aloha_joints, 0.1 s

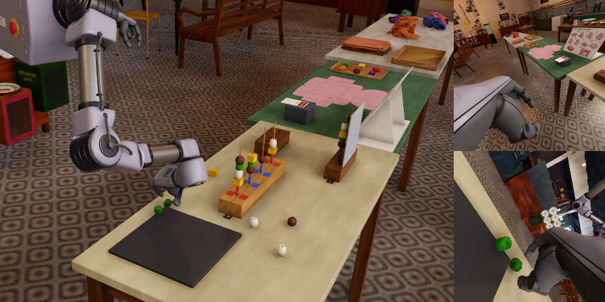R joints -28 32 107 86 -67 -129, 251 -257 36, 43 31 -85, -35 92 16, 23, tips 15 20 125, 23 72 126, 5 44 74, -11 40 66, -27 37 59. L joints 18 40 108 46 -82 35, 549 400 333, 4 -37 -93, -97 -23 6, 18, tips 15 -24 124, 22 -69 126, 5 -44 74, -11 -40 66, -27 -38 59. Torso joints 590. Base. Camera -579 -1373 857, 62 65 -43, 74 -67 6
[0.316, 0.699, 1.889, 0.809, -1.436, 0.613, 0.18, 0.015, -0.024, 0.124, 0.022, -0.069, 0.126, 0.005, -0.044, 0.074, -0.011, -0.040, 0.066, -0.027, -0.038, 0.059, -0.486, 0.564, 1.861, 1.503, -1.176, -2.252, 0.24, 0.015, 0.020, 0.125, 0.023, 0.072, 0.126, 0.005, 0.044, 0.074, -0.011, 0.040, 0.066, -0.027, 0.037, 0.059, 0.590, 0.000, 0.000, 0.000]

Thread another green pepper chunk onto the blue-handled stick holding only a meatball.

[0.317, 0.699, 1.888, 0.809, -1.436, 0.613, 0.19, 0.015, -0.023, 0.124, 0.022, -0.069, 0.126, 0.005, -0.044, 0.074, -0.011, -0.040, 0.066, -0.027, -0.038, 0.059, -0.477, 0.543, 1.804, 1.503, -1.182, -2.306, 0.12, 0.015, 0.029, 0.125, 0.022, 0.063, 0.126, 0.005, 0.044, 0.074, -0.011, 0.040, 0.066, -0.027, 0.037, 0.059, 0.590, 0.000, 0.000, 0.000]
